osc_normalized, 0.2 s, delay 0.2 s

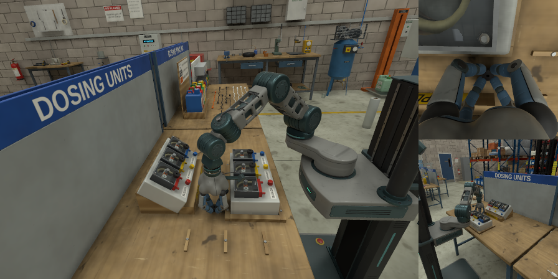R 529 148 26, 0 0 -100, 70 71 0, 19, tips 0 -20 156, 18 0 156, 0 19 157, -20 0 156. Base. Camera 473 723 612, 9 -88 -46, -100 -8 -5

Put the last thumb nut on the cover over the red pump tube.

[-0.100, -0.027, 0.270, 0.003, -0.003, 0.154, 0.94, 0.000, 0.000, 0.000, 0.000, 0.000, 0.000, 0.000, 0.000, 0.000, 0.000, 0.000, 0.000, 0.000, 0.000, 0.000]
